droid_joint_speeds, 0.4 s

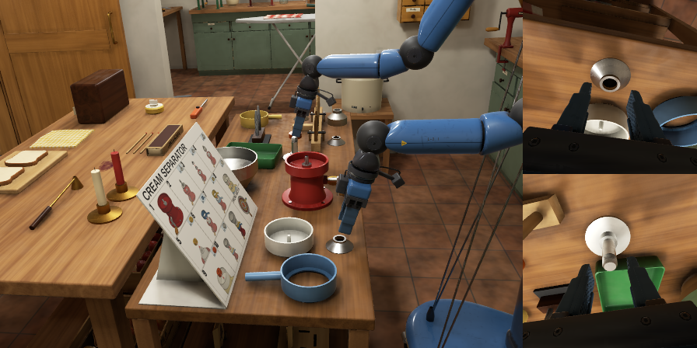R joints 19 23 65 4 -73 -16, 598 -382 105, 26 -2 -97, 7 100 0, 45. L joints -7 -1 89 -1 -73 3, 483 171 69, 26 -2 -97, 7 100 0, 48. Torso joints 831. Base. Camera 583 1161 664, 9 -90 -42, -100 -7 -6

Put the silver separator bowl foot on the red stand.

[-0.01, 0.15, -0.50, 0.01, 0.36, -0.02, 0.52, 0.00, 0.00, 0.01, 0.00, 0.00, 0.00, 0.49, 0.000, 0.000, 0.000, 0.000]
